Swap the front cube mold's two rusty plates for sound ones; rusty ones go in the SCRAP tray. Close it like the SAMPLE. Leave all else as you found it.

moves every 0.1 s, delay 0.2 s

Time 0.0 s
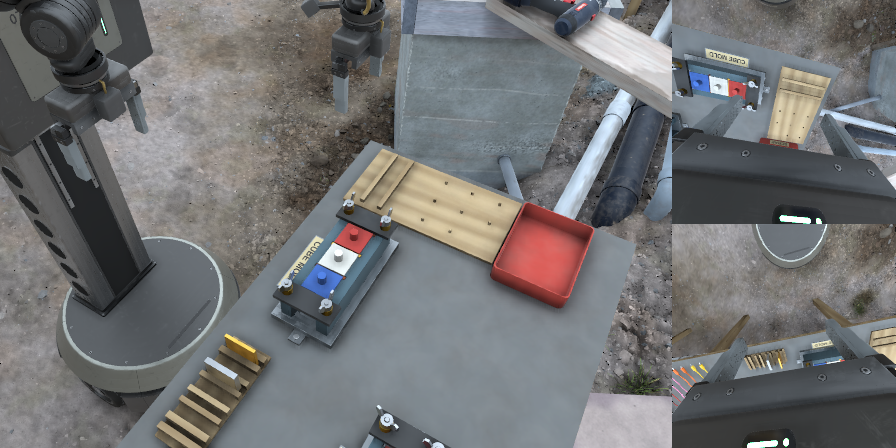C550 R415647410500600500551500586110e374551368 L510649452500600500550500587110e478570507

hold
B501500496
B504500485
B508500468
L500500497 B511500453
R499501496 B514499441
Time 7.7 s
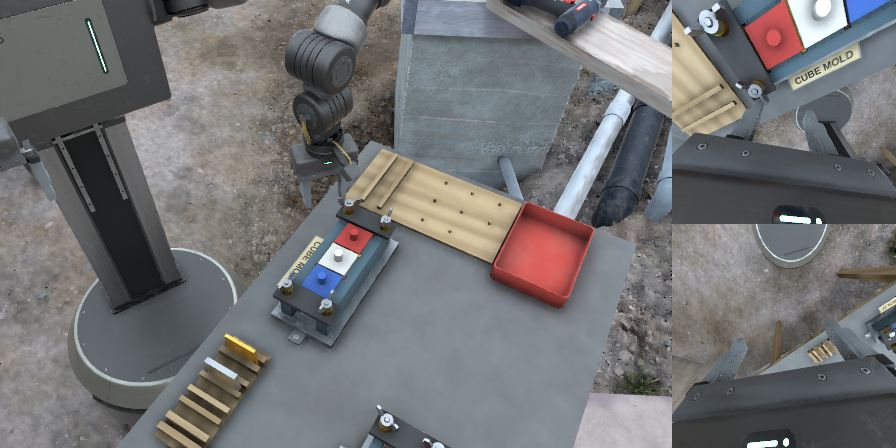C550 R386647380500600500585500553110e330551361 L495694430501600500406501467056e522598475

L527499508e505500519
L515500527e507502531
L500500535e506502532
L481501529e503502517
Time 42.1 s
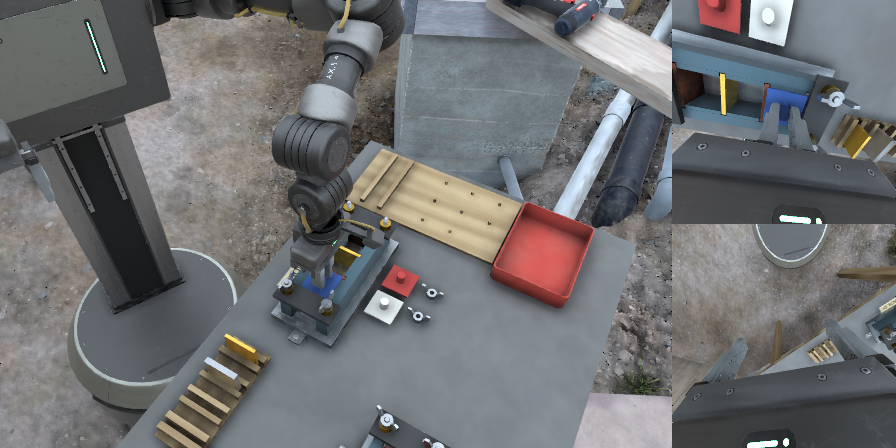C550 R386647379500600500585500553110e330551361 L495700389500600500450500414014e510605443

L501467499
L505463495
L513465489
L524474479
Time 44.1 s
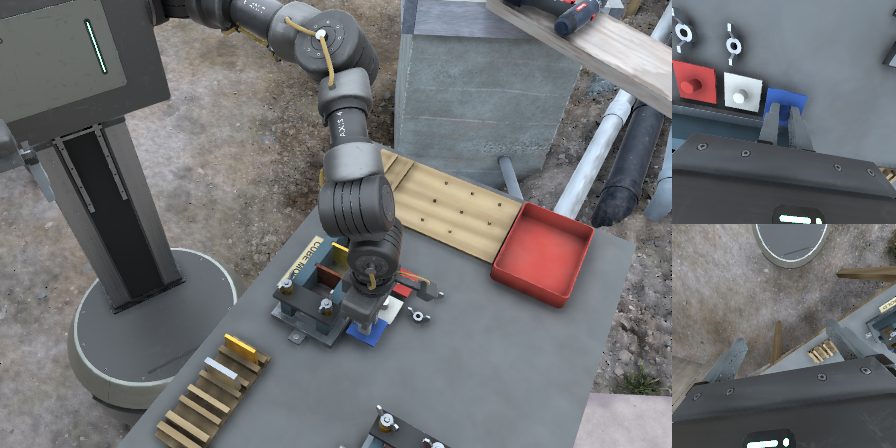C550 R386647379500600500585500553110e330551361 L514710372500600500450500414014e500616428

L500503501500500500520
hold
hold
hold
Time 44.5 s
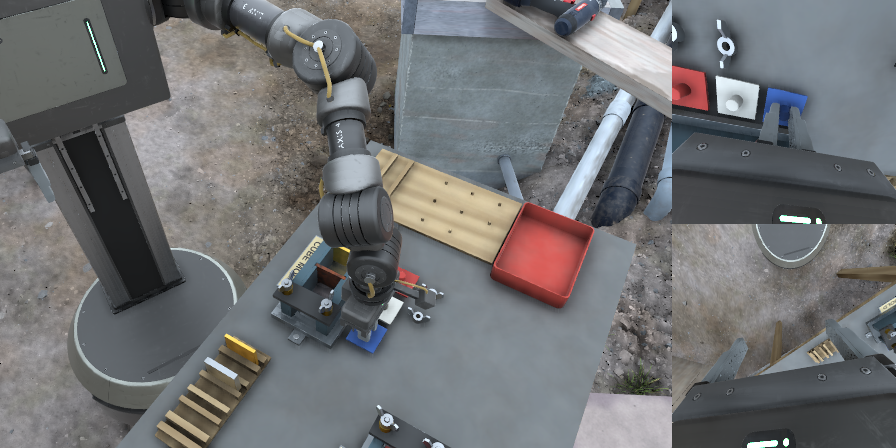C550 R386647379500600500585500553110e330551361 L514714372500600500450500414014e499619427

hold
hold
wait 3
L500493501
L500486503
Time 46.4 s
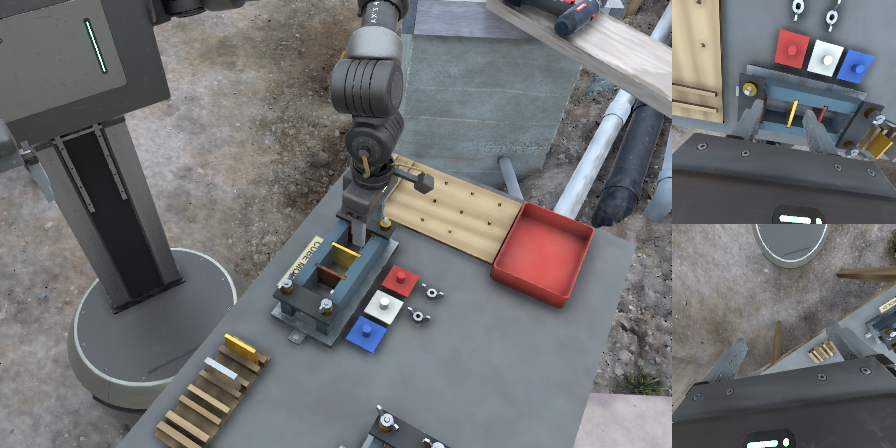C550 R386647379500600500585500553110e330551361 L514690411501600499450500414056e520599466

L501520524
L500524515
L500523506
L500518502
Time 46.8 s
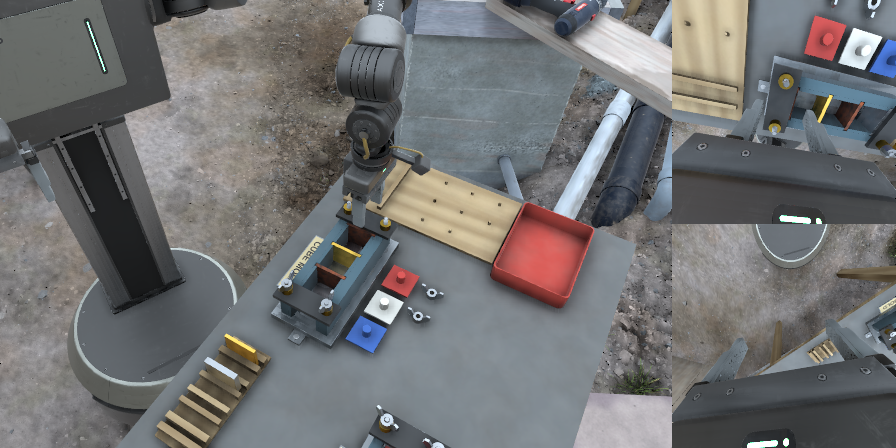C550 R386647379500600500585500553110e329551361 L515695423500600500450500414056e523602479

L500511500
hold
L500500500
L500499500500500500460
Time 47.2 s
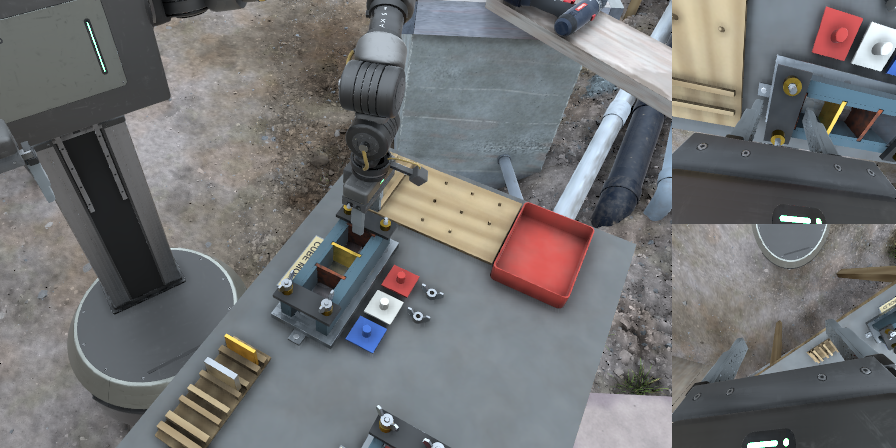C550 R386647379500600500585500553110e330551361 L515702424500600500450500414056e524606479

L500499500500500500460
L500500500500500500460
L500500500500500500460
hold
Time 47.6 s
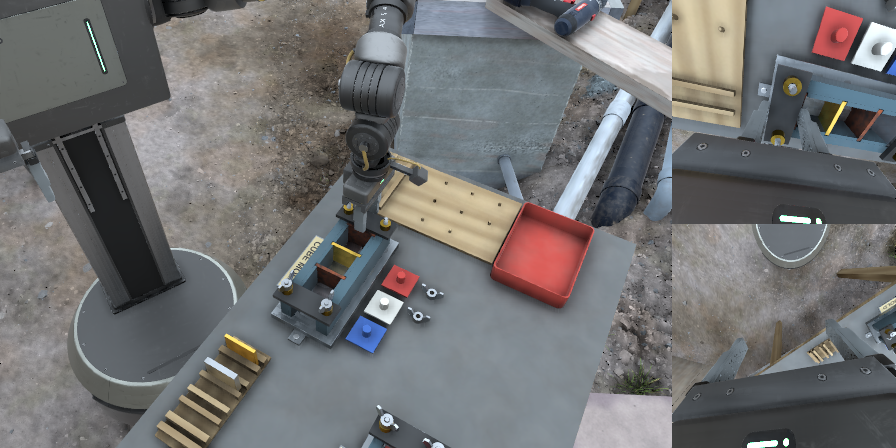C550 R386647379500600500585500553110e330551361 L515702424500600500450500414040e524606479

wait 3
L500494500
L500488500
L500479500
L499473500
L500469500e497483504
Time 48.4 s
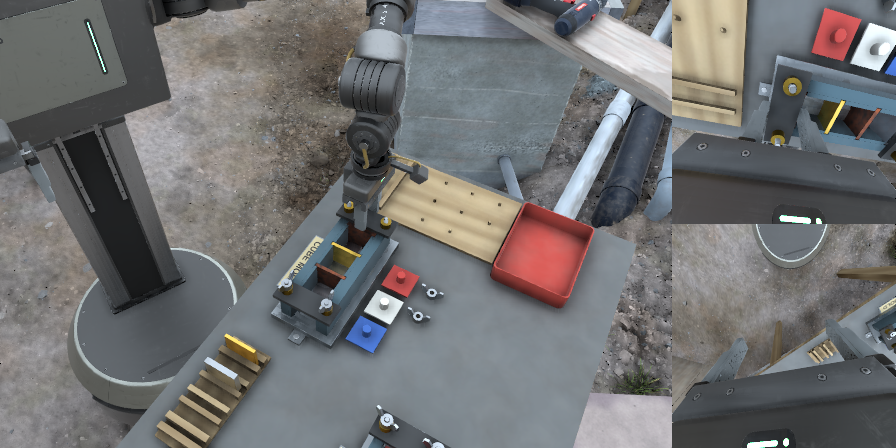C550 R386647379500600500585500553110e330551361 L515700424500600500450500414040e524605479

L503471499e496482502
L514476495
L525482490
L535488486
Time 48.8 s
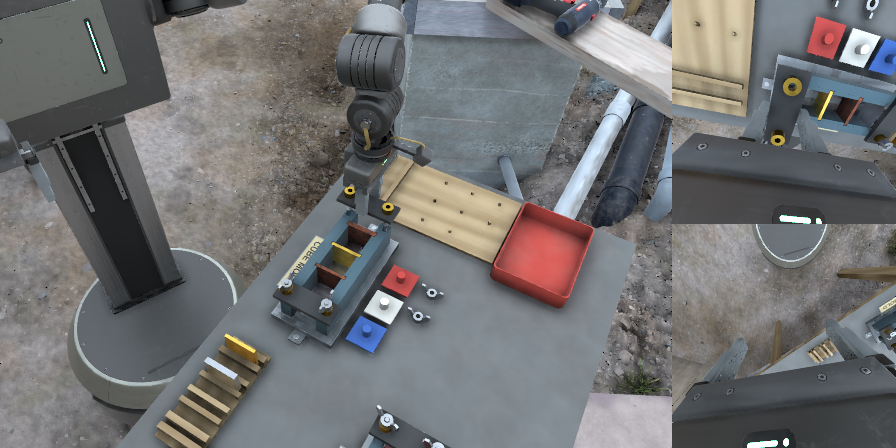C550 R386647379500600500585500553110e330551361 L515689424500600500450500414040e523599481

L540494484
L540501485
L536507486
L529515489
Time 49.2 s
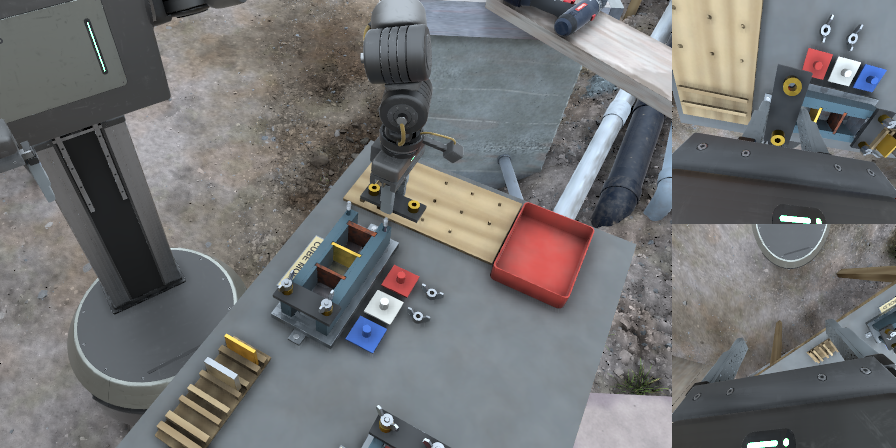C550 R386647379500600500585500553110e330551361 L527684419499600500450500414040e522597477

L523520491
L517524494500500499500
L512525495
L508525497
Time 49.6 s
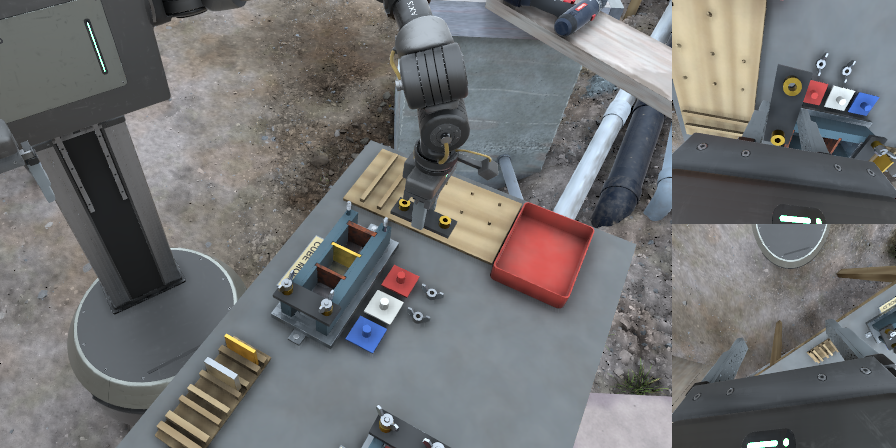C550 R386647379500600500585500553110e330551361 L540689415499600500450500414040e521601470

L505524498
L504523499
L503522499
L502521499
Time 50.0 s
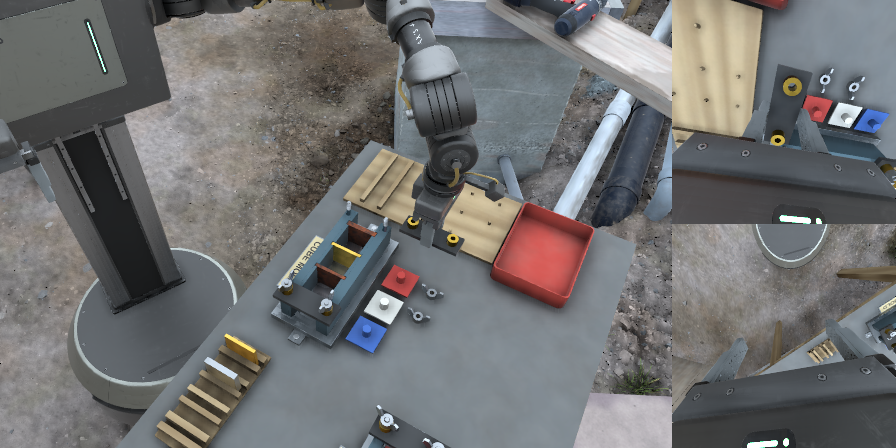C550 R386647379500600500585500553110e329551361 L544698413500600500450500414040e521607465

L501521499
L501521499
L501519500
L500517500
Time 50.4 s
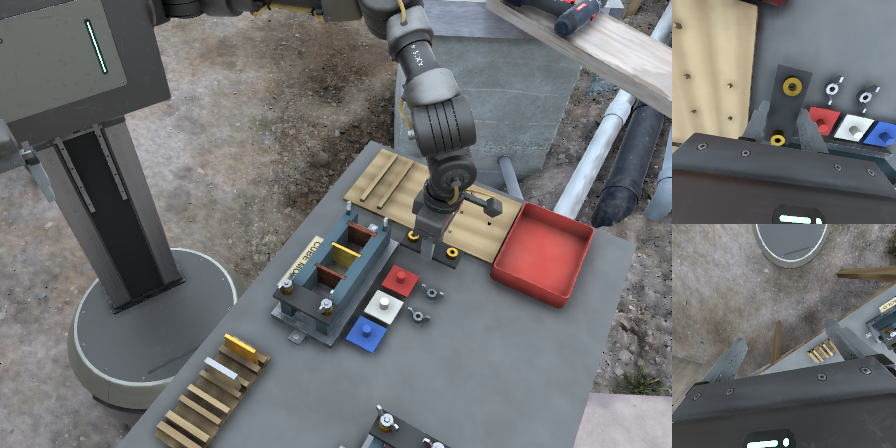C550 R386647379500600500585500553110e329551361 L545709413500600500450500414040e521613463

L500513500
L500507500
L499503501500500500517
L499500501
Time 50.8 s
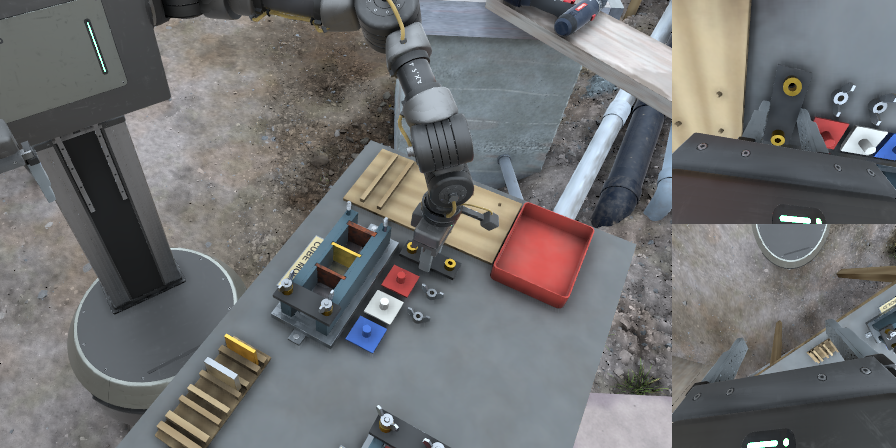C550 R386647379500600500585500553110e329551361 L545716412500600500450500414040e521618461

hold
hold
hold
hold
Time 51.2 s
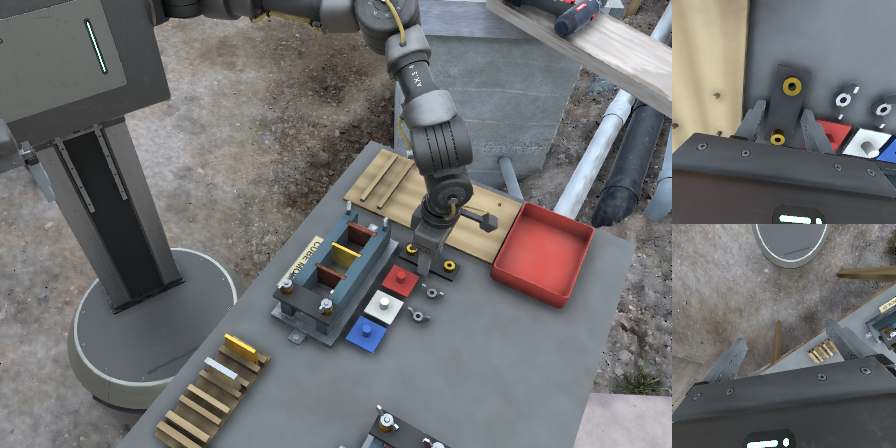C550 R386647379500600500585500553110e330551361 L545717412500600500450500414051e521618461

L500500500
L500499500
L499494500
L498488500
L494478502
L490470503500500500474
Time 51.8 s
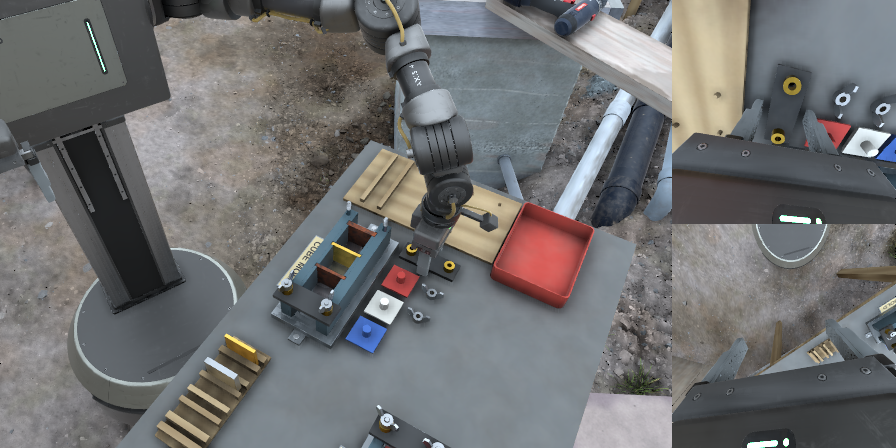C550 R386647379500600500585500553110e330551361 L545716412500600500450500414057e521618462

L483465505
L477464505
L472465507
L468466508
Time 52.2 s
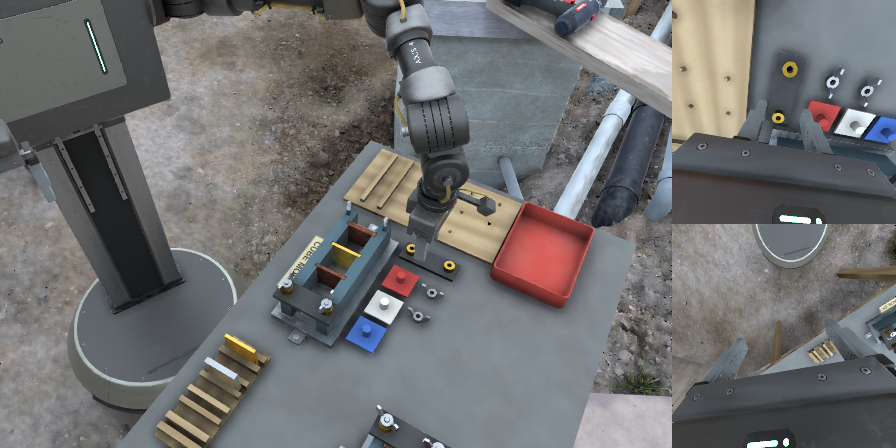C550 R386647379500600500585500553110e330551361 L541706413500600500450500414039e522611466

L464467509
L463471509e499480514
L463483509e498482509
L464496509e499489506
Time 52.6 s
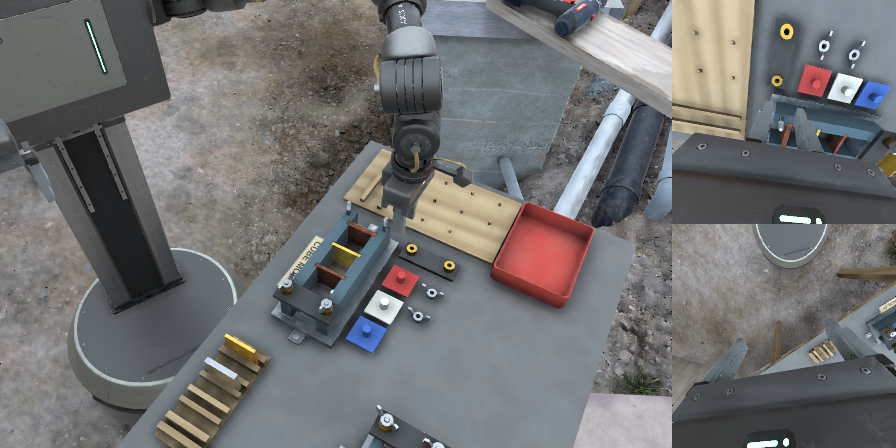C550 R386647379500600500585500553110e330551361 L529692416501600500450500414031e522603474

L472511507
L482521504
L490527502
L494528501
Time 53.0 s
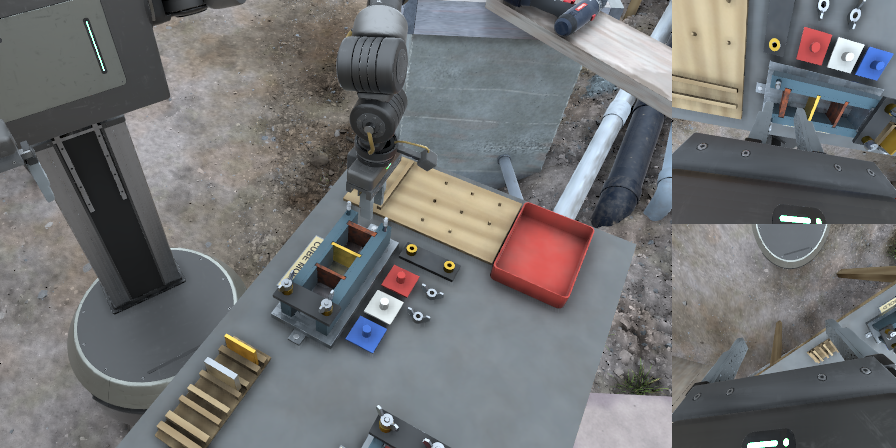C550 R385647379500600500585500553110e330551361 L515689420501600500450500414031e522599476

L497527501
L499525501
L499521501
L500516500
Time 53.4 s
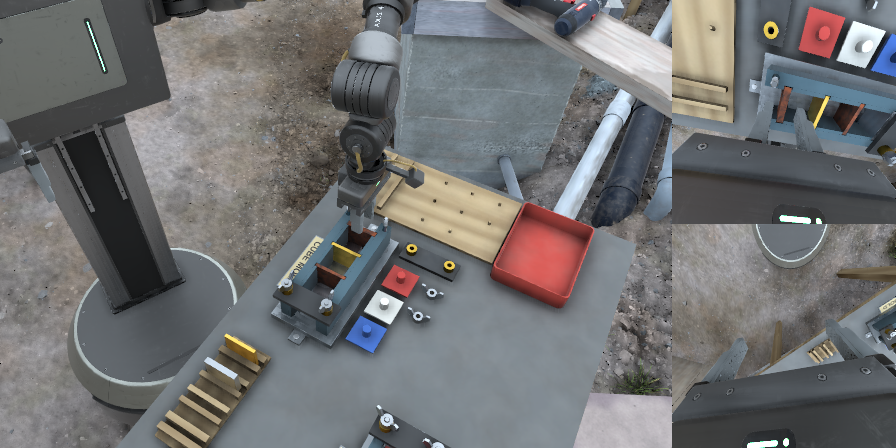C550 R386647379500600500585500553110e330551361 L512700420500600500450500414031e523605474

L500509500
hold
hold
L500499500500500500470
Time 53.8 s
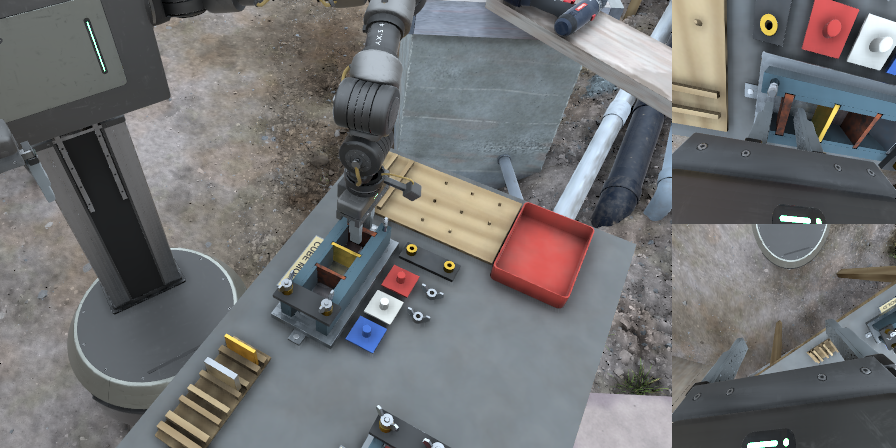C550 R386647379500600500585500553110e330551361 L512707420500600500450500414031e523609473

hold
hold
hold
hold
hold
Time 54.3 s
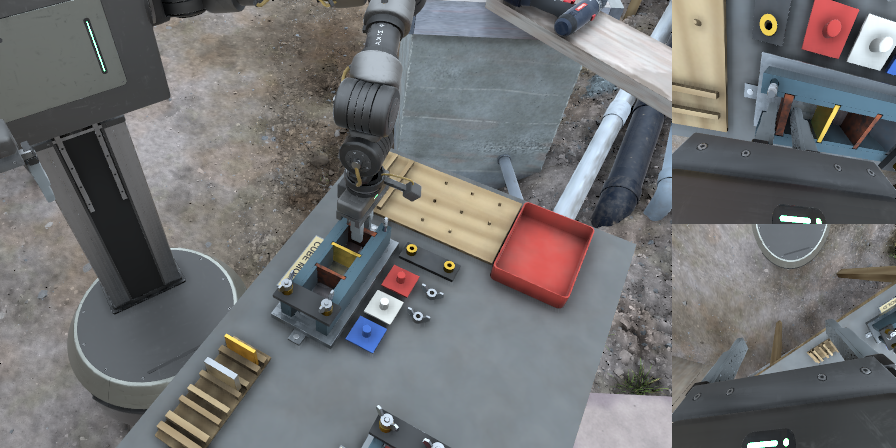C550 R386647379500600500585500553110e330551361 L512707420500600500450500414013e523609473

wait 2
L500494500
L500487500
L500477500
L499469501
